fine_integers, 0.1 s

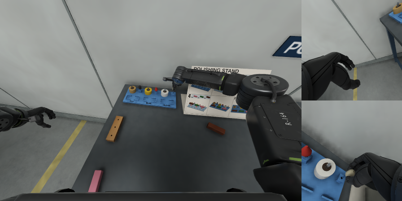R 670 -165 86, 0 0 -100, 96 -26 0, 12, tips 12 27 104, 20 52 105, 5 52 105, -9 36 47, -18 35 43. L 373 471 142, 0 0 -100, -95 -32 0, 35, tips 12 -15 104, 20 -63 105, 5 -63 105, -8 -34 56, -18 -33 50. Base. Head 0 48. Camera 132 1 558, 67 0 -74, 0 -100 0
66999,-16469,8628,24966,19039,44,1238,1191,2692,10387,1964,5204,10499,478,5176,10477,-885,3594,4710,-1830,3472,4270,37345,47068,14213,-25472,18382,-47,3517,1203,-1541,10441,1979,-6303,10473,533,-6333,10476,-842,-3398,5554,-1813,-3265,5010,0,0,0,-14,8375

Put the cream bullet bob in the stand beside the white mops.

66909,-16475,8161,25046,18930,21,0,1367,3987,9955,1898,4425,10231,523,4554,10190,-903,3618,4700,-1799,3474,4268,37337,47073,14217,-25471,18382,-48,3517,1216,-1565,10442,1975,-6367,10471,529,-6297,10484,-848,-3411,5502,-1791,-3258,5011,-4,20,0,-19,8375
